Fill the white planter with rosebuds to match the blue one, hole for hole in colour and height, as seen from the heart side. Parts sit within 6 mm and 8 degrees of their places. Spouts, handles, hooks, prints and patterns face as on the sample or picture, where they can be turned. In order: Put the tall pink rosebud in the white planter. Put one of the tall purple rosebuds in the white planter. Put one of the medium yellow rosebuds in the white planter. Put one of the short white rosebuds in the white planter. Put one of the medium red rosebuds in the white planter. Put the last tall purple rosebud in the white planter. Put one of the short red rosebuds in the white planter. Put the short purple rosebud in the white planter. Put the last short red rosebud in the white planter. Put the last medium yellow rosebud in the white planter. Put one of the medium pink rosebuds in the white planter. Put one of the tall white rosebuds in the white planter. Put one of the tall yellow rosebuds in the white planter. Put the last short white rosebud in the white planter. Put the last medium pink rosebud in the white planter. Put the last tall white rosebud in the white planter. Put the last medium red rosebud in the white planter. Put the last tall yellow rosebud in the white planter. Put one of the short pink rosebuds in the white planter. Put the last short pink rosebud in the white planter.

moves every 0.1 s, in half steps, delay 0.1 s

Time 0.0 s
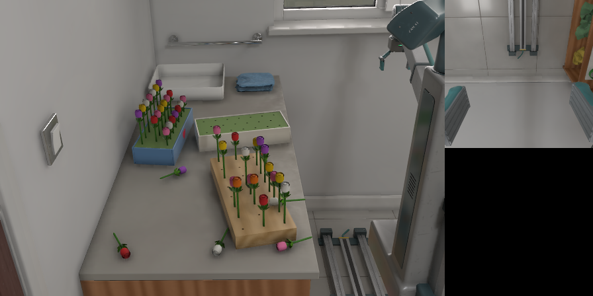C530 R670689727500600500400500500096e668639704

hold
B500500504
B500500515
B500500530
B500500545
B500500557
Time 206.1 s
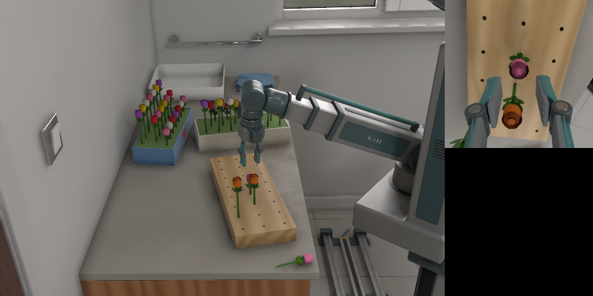C530 R515703581497600508594500534035e539656577

R500500488500504500500 B510489509
R498500487500504500500 B509489509
R498500487500504500500 B508489509
R501498487500506500500 B508490508
R499500490 B508490508
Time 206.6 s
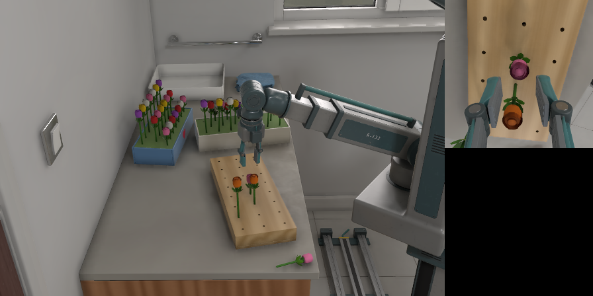C530 R515703581497600508594500534035e540656579

R497502489500504500500 B507490508
R501500491500504500500 B507490508
R501500491 B507491507
R496500491500504500500 B507492507
R496500491 B506492506
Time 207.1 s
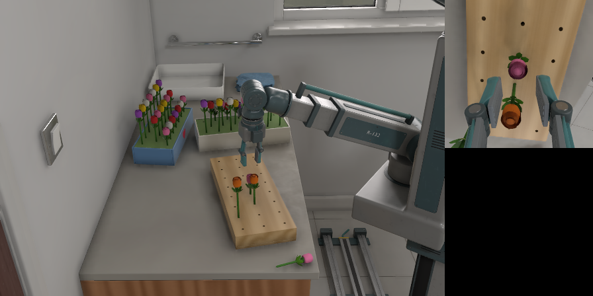C530 R515703582497600508594500534035e539656580

R499500490 B505492506
R501500491500502500500 B505493506
R498500492 B505494505
R497500494500504500500 B504494505
R499500495 B503494504
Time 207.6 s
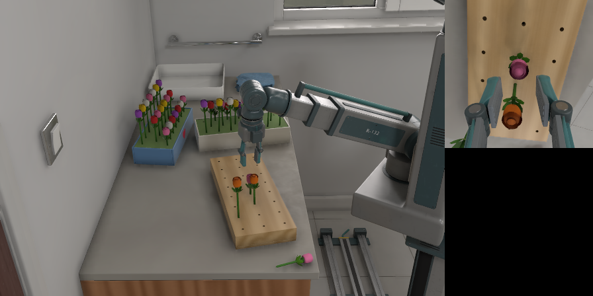C530 R514703581497600509594500534035e539656581

R500500496 B503495504
R499500495 B504496503
R498500496498502499500 B503496503
R499500497 B502496503
hold
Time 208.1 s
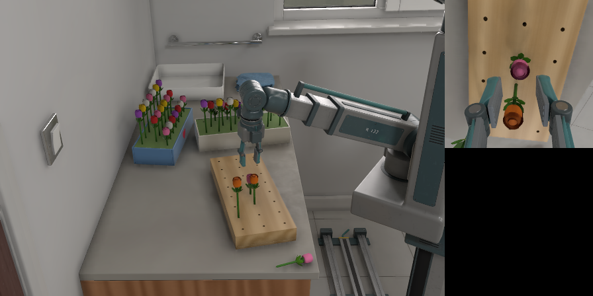C530 R514703581497600508594500534035e539655581

R498500496 B502498502
hold
hold
hold
hold
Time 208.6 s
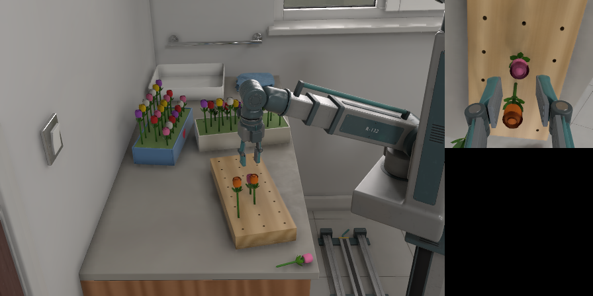C530 R514703581497600508594500534035e539655582

hold
hold
hold
hold
R501514498
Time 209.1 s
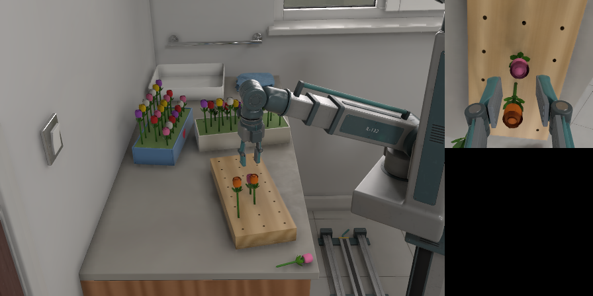C530 R514703581497600508594500534035e539655582

R501528498
R502546497
R501554498
R501556498
R501554498
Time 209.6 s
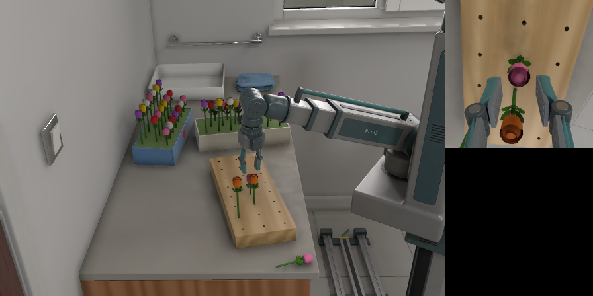C530 R515711581497600508594500534035e539661581

R501546498
R500536500
R500522500
R500512500500500500488
R500504500
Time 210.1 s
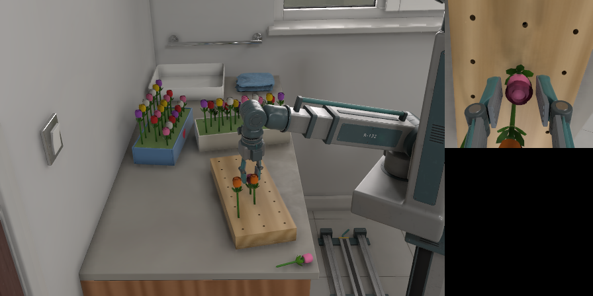C530 R515719581497600508594500534035e540669581

hold
hold
R500498500
R500486500
R500470500500500500497
R500440500
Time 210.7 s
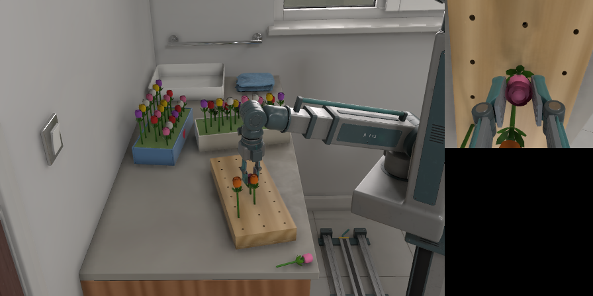C530 R515719581497600508594500534025e540669581

R498414503
R492400518
R484402539
R472414569501506503500
R463428592499514506500
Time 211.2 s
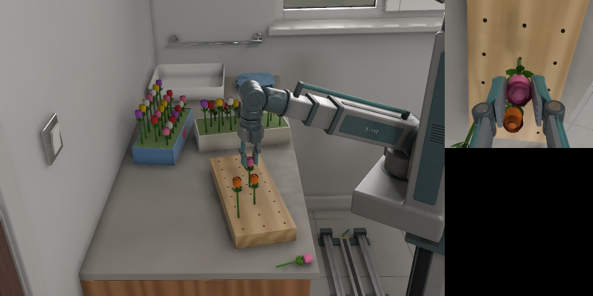C530 R514702583497600508594500534025e538654583

R456440609499526509500
R454450617498536508500
R454454621499544506500
R455456622499550506500
R458456621499554506500
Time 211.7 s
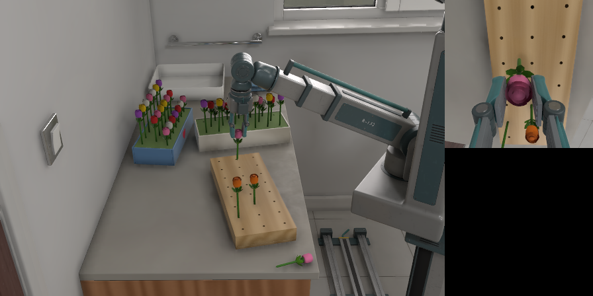C530 R505689605494600507599505516025e531643602

R461454621498558508500
R464452623498560508500
R465450621498562508500
R467448622498564508500
R467448622498566508500
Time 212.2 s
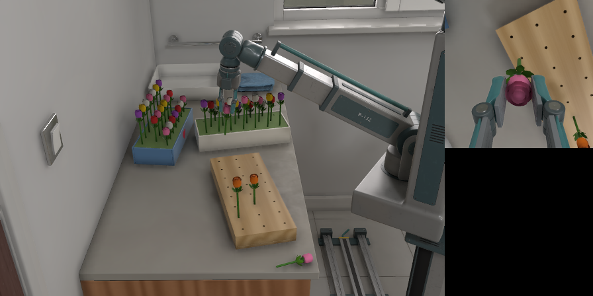C530 R497679631492599508596510474025e524634623

R467450622496568507500
R466454624496568507500
R463460624494568506500
R461466625494568506500
R459472624495568504500
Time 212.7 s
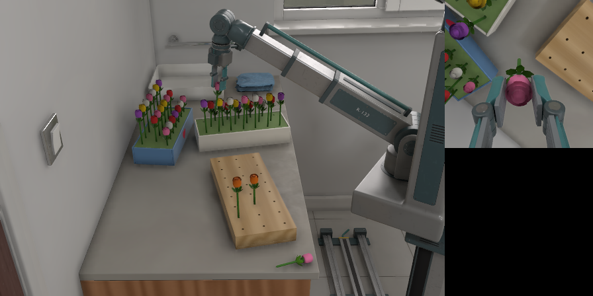C530 R490668657491599509571513431025e516624646

R456476625495566501500
R454484625495564501500
R452494624494562499500
R452512624492560498500
R453530618492558493500
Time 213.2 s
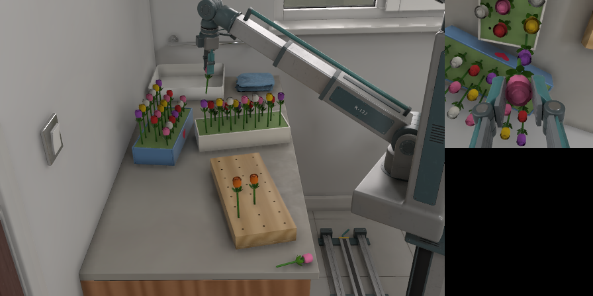C530 R481664684494599508530510405025e505619670

R457558602492552491500
R464582583493548489500
R478608554492542486500
R489622528492534486500
R497626510493522489500
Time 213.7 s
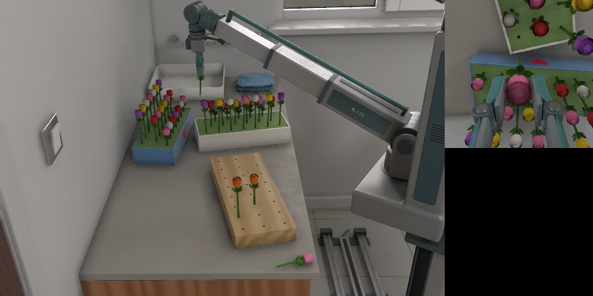C530 R472677705503600502492503400025e491629692

R499616502
R501592498
R501562498
R501534498
hold
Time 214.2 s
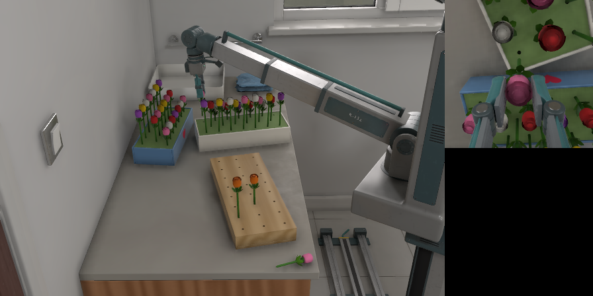C530 R472699706508600498482500402025e489649695

hold
hold
R504508500
R506514501499500497500
R506522501
R503526499
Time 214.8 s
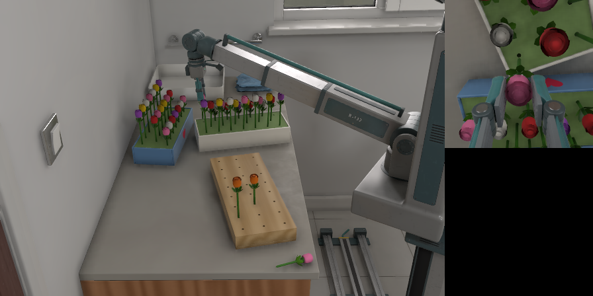C530 R473702706508600499483500402025e489651695

R500532500500500500500
R500536500
R500540500
R500540500
R500536500
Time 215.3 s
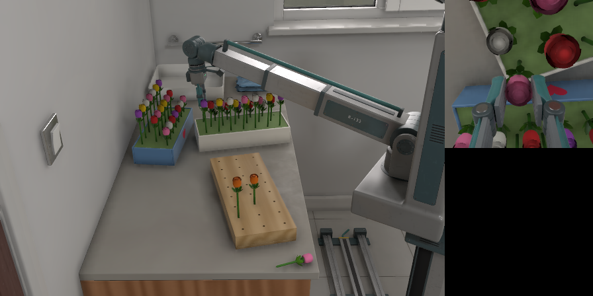C530 R473709706509600498483500402025e489657695

R500528500
R500518500
hold
hold
hold
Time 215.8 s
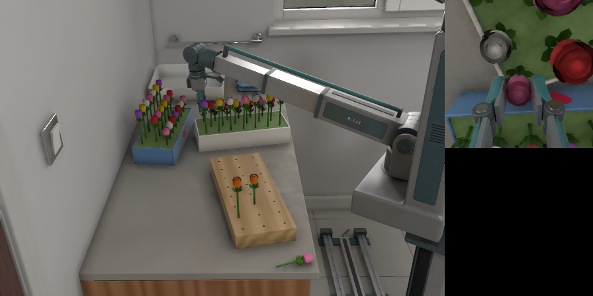C530 R473714706509600498483500402025e489662695

R500500500500500500509
hold
hold
hold
R500492500
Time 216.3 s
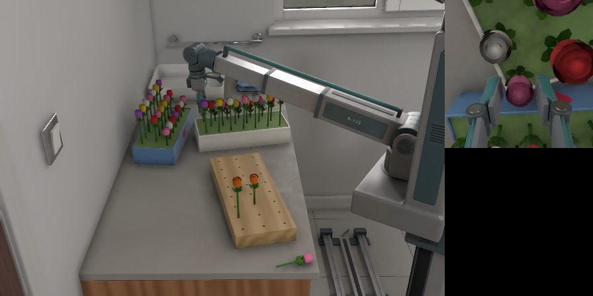C530 R473714706509600498483500402034e489662695

R500480500
R500452500
R497420501
R497396498
R501388491
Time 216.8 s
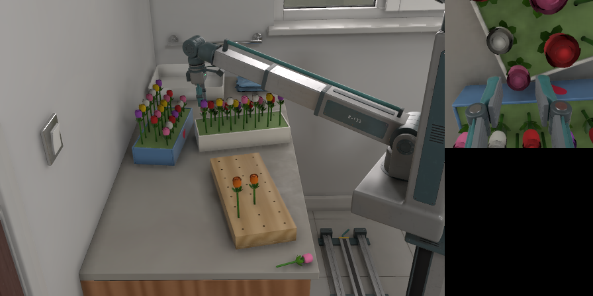C530 R473705706508600498483500402034e489656695

R511396469501500503500
R523414439503498506500
R537440408505496507500
R547462386505494507500
R553480376505492507500
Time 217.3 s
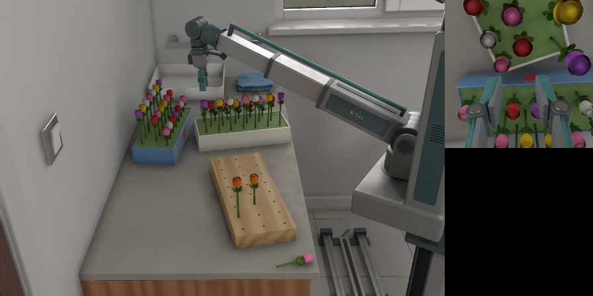C530 R477686695505600501484501401034e493638686

R555494372503492506500
R556502373501490505500
R556510373502490504500
R555516375501490503500
R555522375501490503500
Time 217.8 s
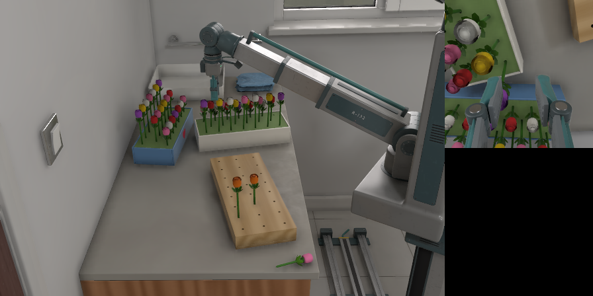C530 R488686668501600504490504401034e508638660

R557526376499490502500
R557530376500488500500
R557534376500488500500
R556538378498488499500
R558540379498488499500
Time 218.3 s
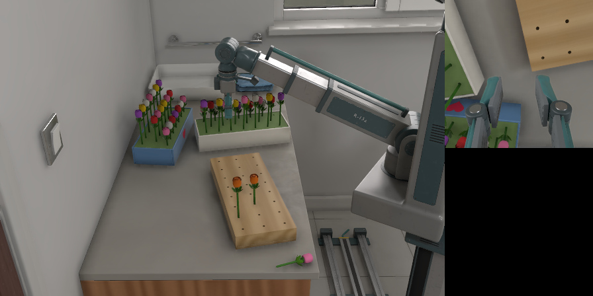C530 R500692641499600504499504400034e521644636

R557542380498488499500
R557542380498486499500
R557544380498486499500
R555544379497486501500
R555544379498488503500
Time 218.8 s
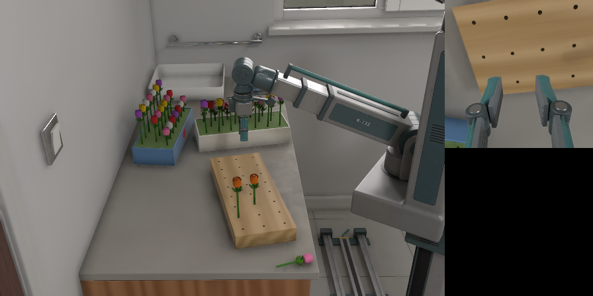C530 R512701616499600504508504400034e534652614

R555544379498488503500
R555546379498488503500
R555546379498486503500
R553544378497486505500
R553542378497486505500
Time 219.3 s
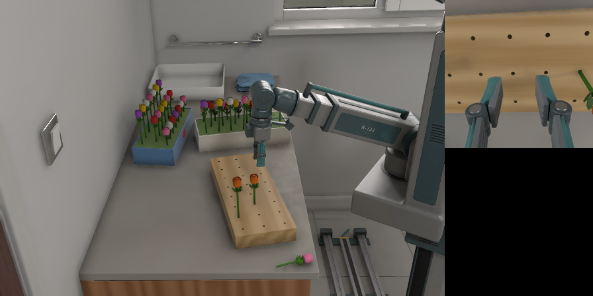C530 R523710590496600503517504402034e547661593

R553540378495488504500
R552540377496488502500
R551536375496488502500
R551534375496488502500
R550530372495488504500
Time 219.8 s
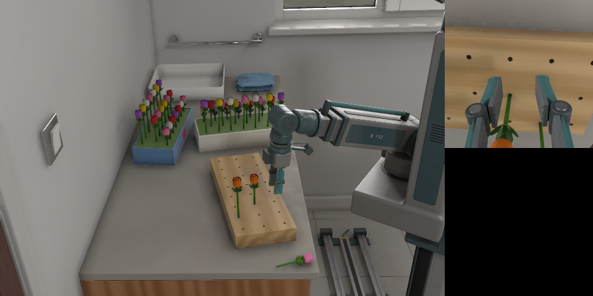C530 R534719563493600501526503404034e559669573

R548528371496488502500
R547526370495490501500
R547524370495490501500
R545522369495492501500
R543524373496492502500
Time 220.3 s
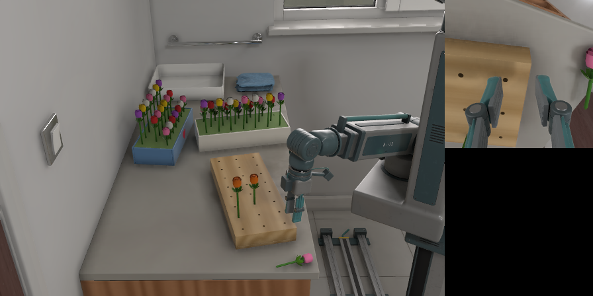C530 R545725536491600498534502406034e569674553

R540526378497492501500
R532528401497494501500
R521530431
R509526464
R503516486498498499500
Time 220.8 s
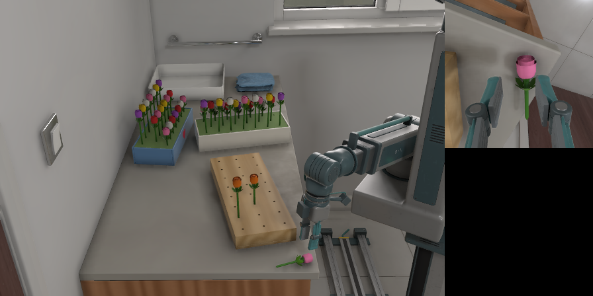C530 R552731515490599497538501407034e575678534

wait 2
R500500500
hold
R498502499
R497514498
R495528497500502500500
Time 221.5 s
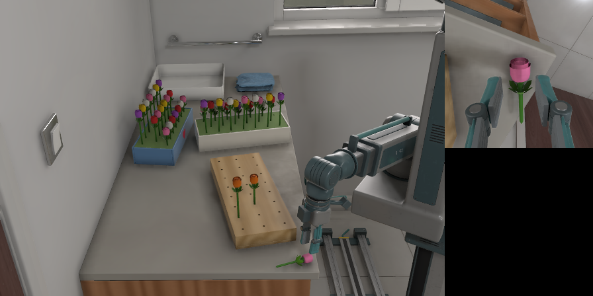C530 R552732513490599496539500408034e575680533

R493542496
R493548496
R495544497
R497536498
R498524499
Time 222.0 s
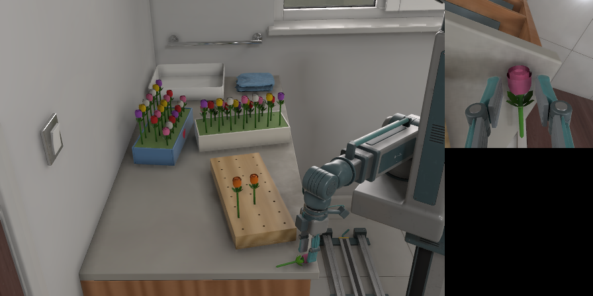C530 R551740513490599496538500407034e574686532

hold
hold
R500500500500500500489
hold
R500500500
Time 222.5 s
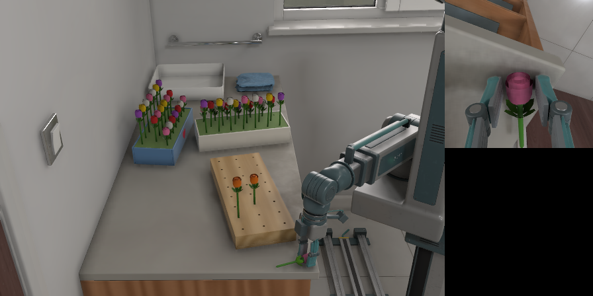C530 R550743513490599496538500407034e574689532

hold
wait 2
R500498500500500500497
R502486501
R503470502
R505440503
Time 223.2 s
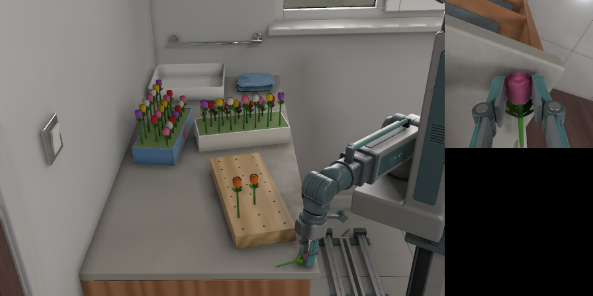C530 R550742513490599496538500407025e574688532

R507412508
R501398526
R490396550
R479408578
R470418596500502500500
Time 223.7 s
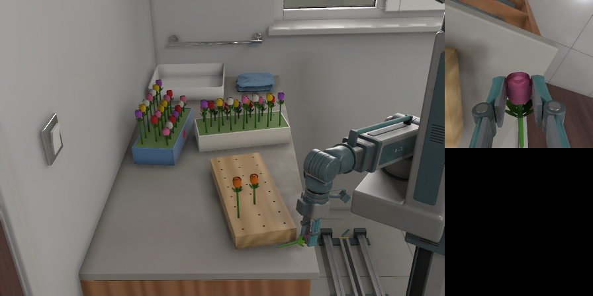C530 R551725516490599496538500407025e574675535

R467430610498506499500
R465438618496512495500
R467444622492522491500
R468448625489532487500
R471450624486542485500
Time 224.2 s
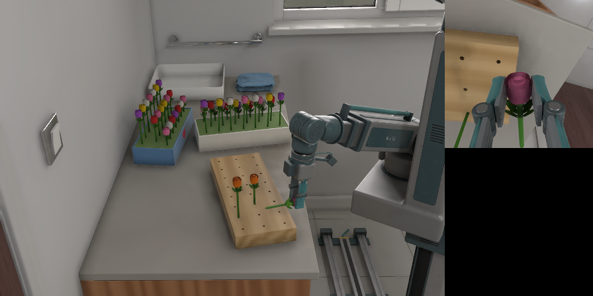C530 R544710539492600494532497405025e568662555

R472452625484548484500
R474454626477554487500
R479454626474558492500
R483456626471562495500
R487454627468564496500
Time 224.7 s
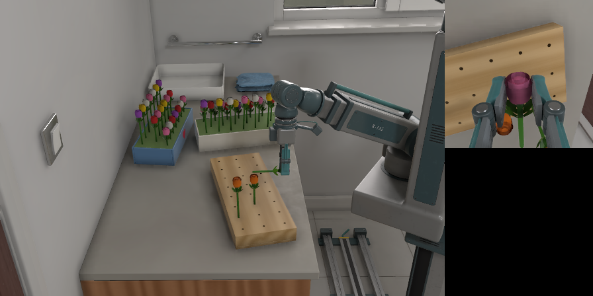C530 R539700565498598481497480402025e562655582

R490456626466568495500
R494456628463570493500
R496456627461570492500
R500456629459570491500
R503456628457570487500
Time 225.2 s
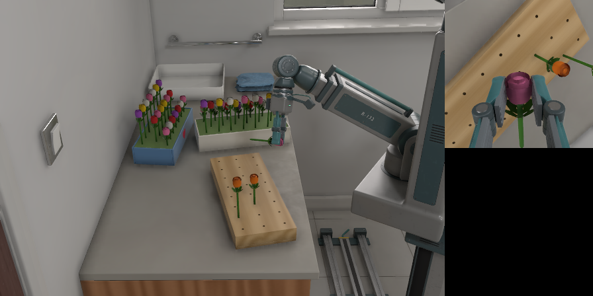C530 R537690593487590459451458424025e566651614

R505458628455570486500
R507460629453568485500
R509460629452566484500
R512462629450564483500
R513462630450562483500
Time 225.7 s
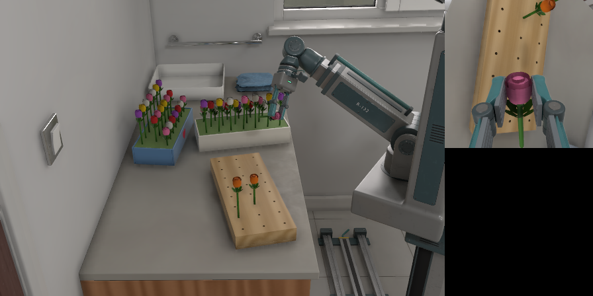C530 R538681620469575442419447475025e575650643

R513464630450556483500
R515466631451552486500
R515468631451548486500
R517470632452546487500
R516472633453542489500
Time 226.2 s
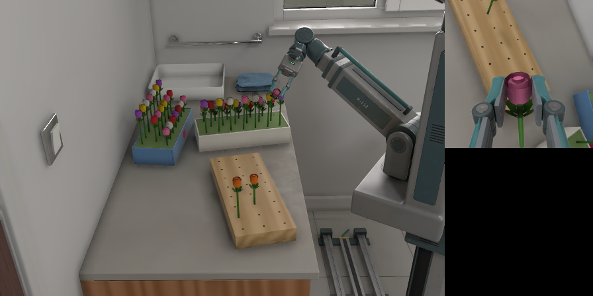C530 R542673648451556433414458529025e585652670

R515476635456542493500
R512480636459544499500
R512482629461544503500
R508488590475532504500
R505494547486516504500
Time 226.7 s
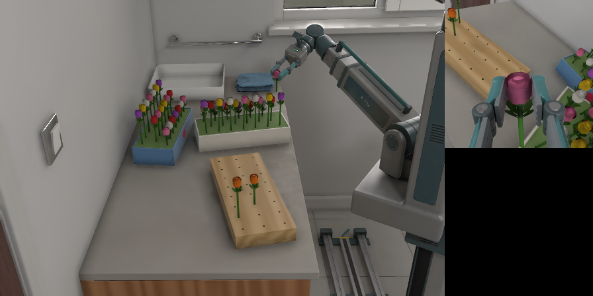C530 R545668677431536437428477565025e596657692

hold
hold
hold
hold
R502498545489514503500
R506496591478528506500
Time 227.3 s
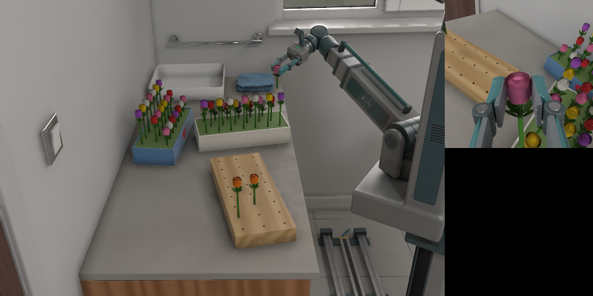C530 R546667683426531440433480572025e599658696

R508498631469538510500
R508504638468538512500
R505518632470534513500
R504532618475530511500
R504552585480524511500
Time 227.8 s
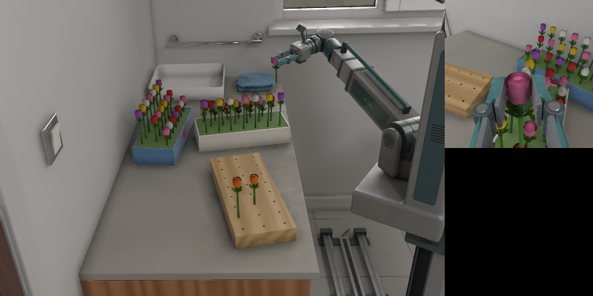C530 R547667706413515454452492587025e606665710

R501572551483520509500
R500598521489514507500
R499616506494510503500
R502622501
R500616500
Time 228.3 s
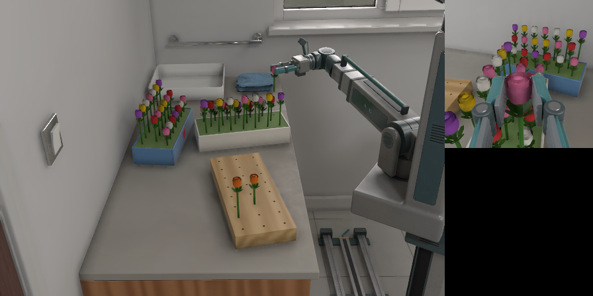C530 R548684718406504465465500594025e609684714

R501594498
R500568500
R500538500
R500518500
hold
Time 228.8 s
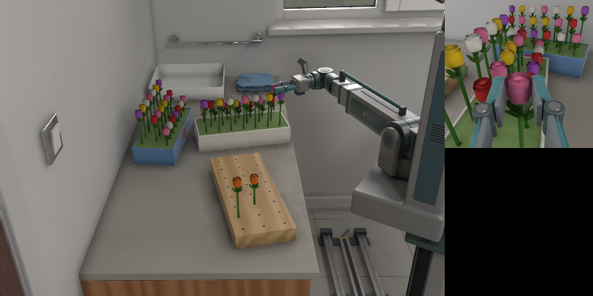C530 R548702718406504466466500594025e609700713

hold
hold
R500506500499500502500
R500512500
R500520500
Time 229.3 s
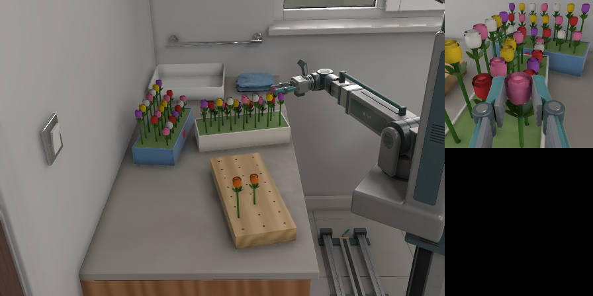C530 R548704717406504466466500594025e609700713

R500524500
R502532501
R502538501
R500540500
R500540500
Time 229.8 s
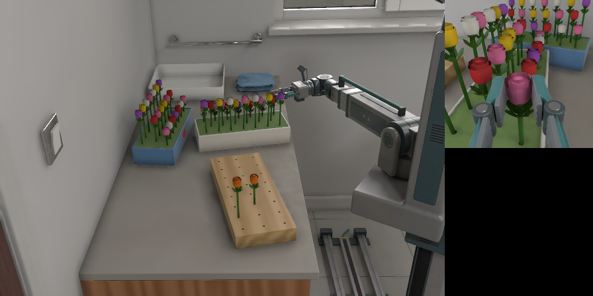C530 R548710718406503466466500594025e610705713

R500536500
R500528500
R500518500
hold
hold
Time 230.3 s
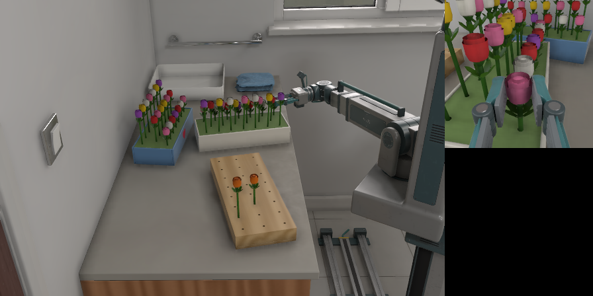C530 R548716718406503466466500594025e609711714

hold
R500500500500500500510
hold
hold
hold
R501498498
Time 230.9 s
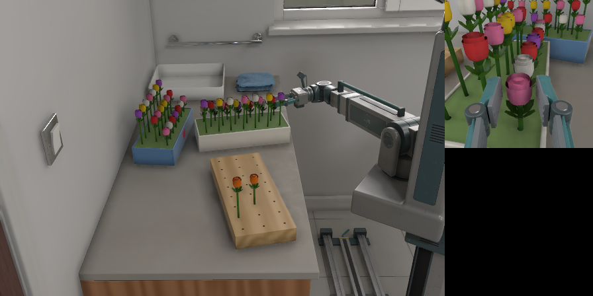C530 R548716718406504466466500594035e609711714

R506492501
R511480504
R522456510
R527434513
R526418515
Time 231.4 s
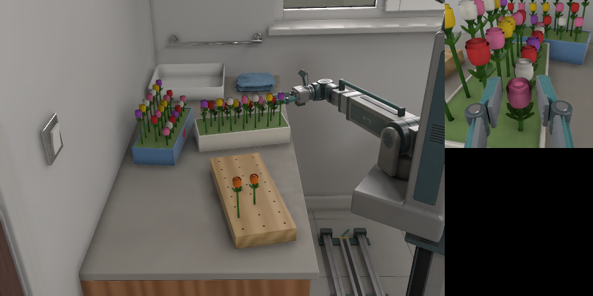C530 R550713718406504466466500594035e611709714

R519416515500500500540
R511432518499500502540
R505454515499500502540
R503484511499500502540
R501504505500500500540
